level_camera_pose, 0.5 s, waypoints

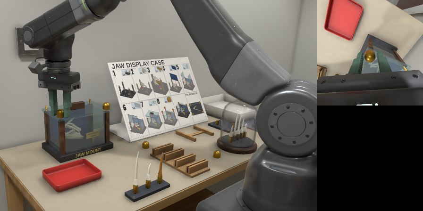R -276 282 880, 0 100 0, -95 0 31, 32. Base. Camera 436, 1 27 96, 100 -4 0
R431571470500600500405500531032 B500500500

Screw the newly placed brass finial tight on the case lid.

R431571470500600500401500514018
